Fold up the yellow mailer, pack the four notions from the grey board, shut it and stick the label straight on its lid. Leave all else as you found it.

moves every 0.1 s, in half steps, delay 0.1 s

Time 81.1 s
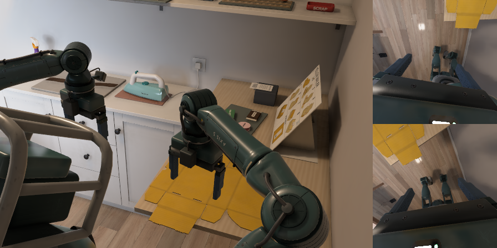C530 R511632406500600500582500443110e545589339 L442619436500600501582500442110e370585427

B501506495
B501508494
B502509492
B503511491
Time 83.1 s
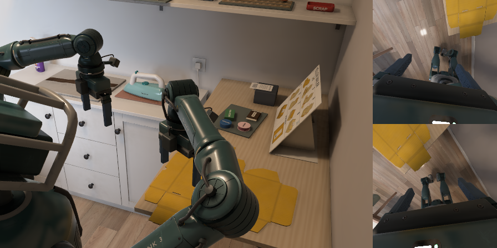C530 R502632420500600500566500425110e520589347 L442618466500600501566500424110e370585472

B508534471
B509535470
B509535470
B509536469
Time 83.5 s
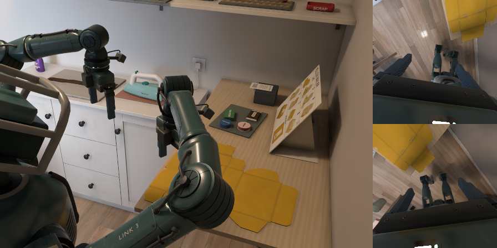C530 R499632425500600500559500419110e511589351 L444618477500600501559500419110e373585489

B509537469
B509538468
B509538468
B510539467
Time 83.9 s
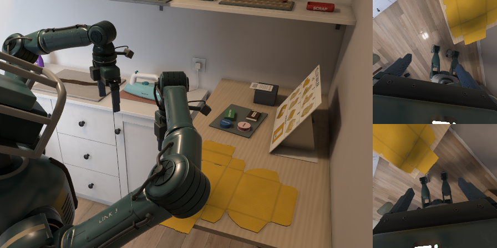C530 R497632432500600500551500414110e502589356 L447619489500600501551500414110e377585507

B510539466
B510539466
B510540466
B510541466
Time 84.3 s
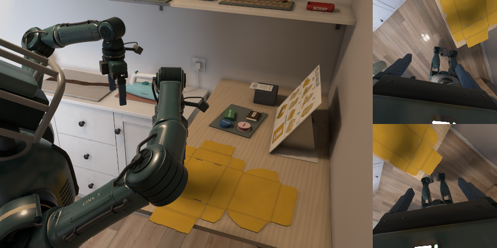C530 R496632438500600500542500409110e493589363 L451618500501600501541500409110e384585526

B510541466
B510540466
B510541465
B510541465
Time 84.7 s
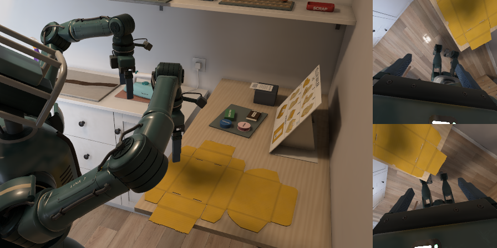C530 R495632446500600500532500405110e484589371 L457618512501600501532500405110e393585544

B510540465
B510540466
B510540466
B510540466
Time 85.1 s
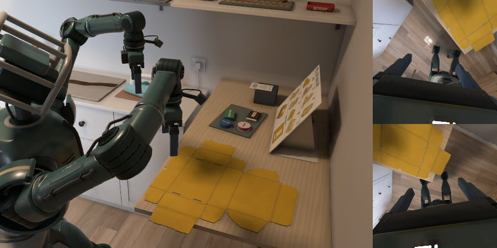C530 R495632453500600500522500402110e476589380 L464618523501600501522500402110e404585562

B510540466
B510540466
B509539467
B509538467
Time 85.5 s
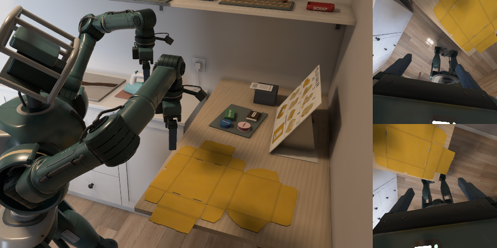C530 R495632460500600500512500401110e469589389 L472619533501600500511500401110e416585578

B509537468
B509536469
B509536469
B509536470
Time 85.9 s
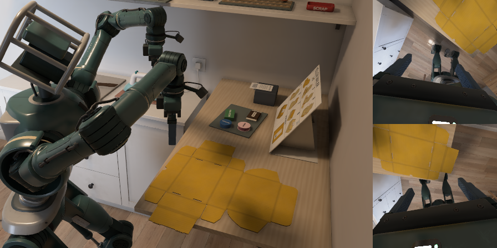C530 R497632467500600500502500400110e464589399 L481619541501600500502500400110e429585592

B509535471
B508533472
B508532472
B507532473
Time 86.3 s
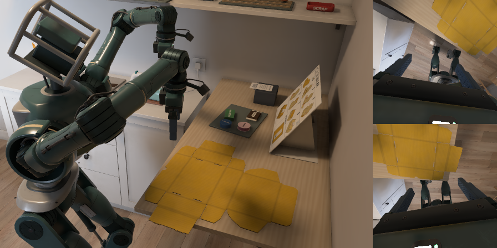C530 R498632473500600500493500400110e460589408 L489619548501600500493500400110e442585603

B507531475
B507529475
B507528476
R500500498 B506527477
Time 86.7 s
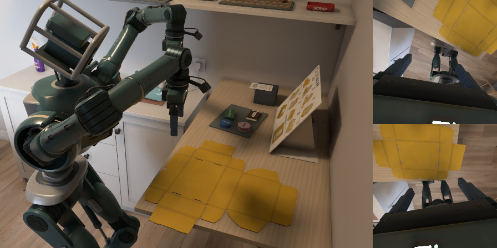C530 R500632478500600500485500401110e457589417 L497619554501600500485500401110e455585612

B506525479
B506524480
B505523481
B505522481
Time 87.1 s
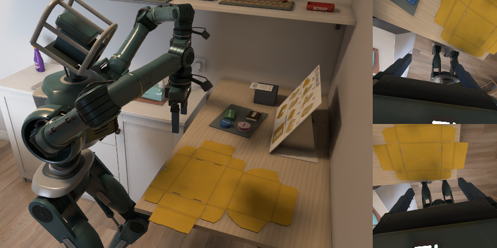C530 R502632482500600500479500402110e455589424 L504618558501600500479500402110e466585619

B505520483
B504518485
B504516486
B503515487
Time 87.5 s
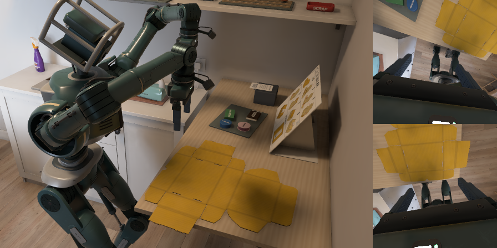C530 R504632485500600500474500403110e453589430 L509619561501600500474500403110e475585624

B503514488
B503512490
B503510491
B502509493
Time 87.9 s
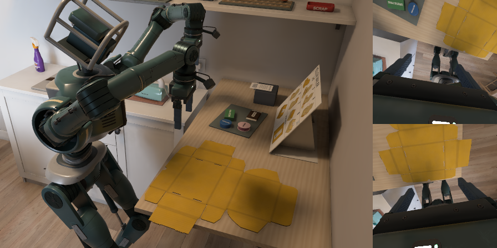C530 R505632487500600500471500404110e453589434 L513619563501600500471500404110e481585627

B501507494
B501505495
B501504497
hold
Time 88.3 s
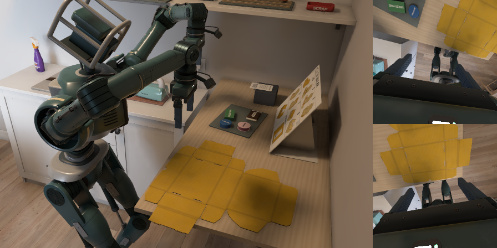C530 R506632488500600500469500405110e452589436 L515618564501600500469500405110e485585629

hold
hold
hold
hold
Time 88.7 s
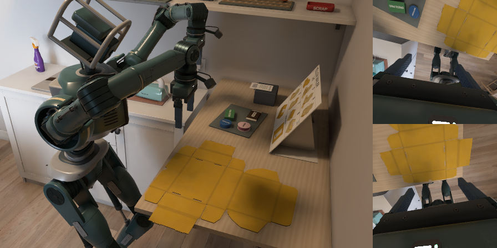C530 R506632488500600500469500405110e453589436 L515618564501600500469500405110e485585629

hold
hold
L502502500500502498500
L508504500501504496500
L516508501501506494500
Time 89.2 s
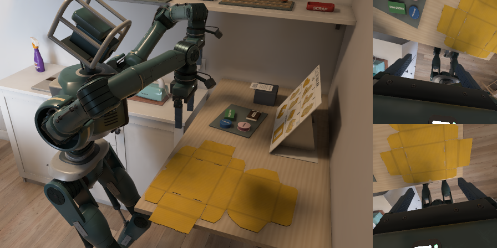C530 R506632488500600500469500405110e453589436 L515619564502600500468501405110e485585629

L522510500501508492500
L528514501502512490500
L535516500503516486500
L540518501505518483500
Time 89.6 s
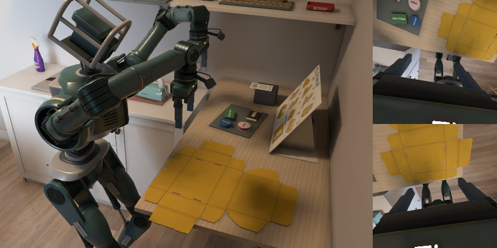C530 R506632488500600500469500405110e453589436 L521621564508600501461504408110e486586629

L547518501508522481500
L551520501508526479500
L557522502510528478500e508506500
L560520503513532476500
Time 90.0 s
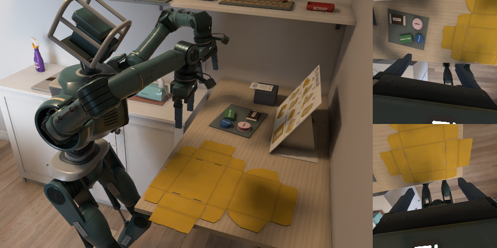C530 R506632488500600500469500405110e453589436 L531626564523597504447516417110e489588629

L565520502515536472500
L569518501518538471500
L571516499522542470500
L570514495526546468500
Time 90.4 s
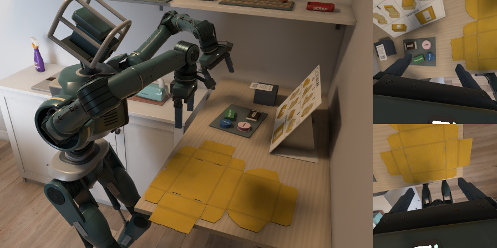C530 R506632488500600500469500405110e453589436 L546629564544590506432538437110e492590629

L571512493531550465500
L569506489535554464500e516522501
L566502484539556465500e518524501
L561502479545558464500e518524501
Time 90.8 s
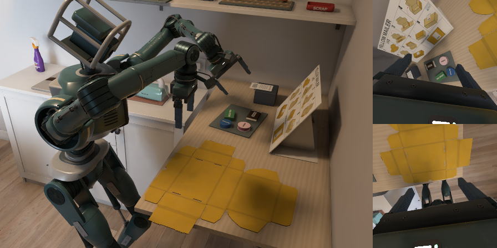C530 R506632488500600500469500405110e453589436 L561632562568573505429567478110e495594628

L554498473550558461500e518524501
L547496466554560459500e516524501
L541492457557562458500e516526501
L530492447561562455500e516528501
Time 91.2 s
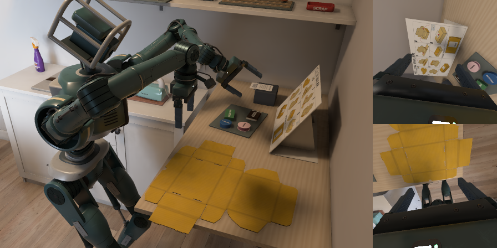C530 R506632488500600500469500405110e453589436 L572631555586550494455582535110e499599629

L520490437564562451500e516526499
L508486424565564447500e516526499
L498480412566566441500e517524497
L484476399565570435500e516522493
